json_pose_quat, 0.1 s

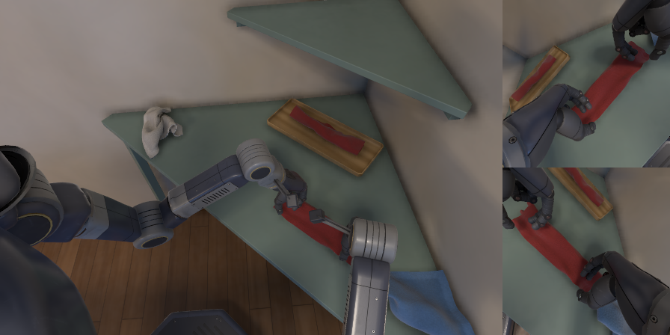R 499 -168 52, -21 0 -98, 96 21 -20, 26, tips 15 26 124, 24 67 125, 6 68 125, -10 40 66, -22 39 60. L 498 8 53, -21 -1 -98, -94 29 20, 26, tips 15 -26 124, 23 -67 125, 6 -68 125, -10 -40 66, -22 -39 59. Base. Camera 163 -210 776, 41 42 -81, 67 -74 -5
{"right": {"position": [0.499, -0.168, 0.052], "rotation": [0.081, -0.624, -0.775, 0.066], "gripper": 0.026, "thumb": [0.015, 0.026, 0.124], "index": [0.024, 0.067, 0.125], "middle": [0.006, 0.068, 0.125], "ring": [-0.010, 0.040, 0.066], "little": [-0.022, 0.039, 0.060]}, "left": {"position": [0.498, 0.008, 0.053], "rotation": [0.086, 0.593, -0.799, -0.059], "gripper": 0.026, "thumb": [0.015, -0.026, 0.124], "index": [0.023, -0.067, 0.125], "middle": [0.006, -0.068, 0.125], "ring": [-0.010, -0.040, 0.066], "little": [-0.022, -0.039, 0.059]}, "base": [0.000, 0.000, 0.000]}

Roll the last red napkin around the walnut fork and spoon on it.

{"right": {"position": [0.501, -0.169, 0.052], "rotation": [0.082, -0.623, -0.775, 0.067], "gripper": 0.027, "little": [-0.021, 0.039, 0.059]}, "left": {"position": [0.500, 0.007, 0.053], "rotation": [0.088, 0.593, -0.798, -0.061], "index": [0.024, -0.068, 0.126], "middle": [0.006, -0.067, 0.125], "little": [-0.021, -0.039, 0.059]}}
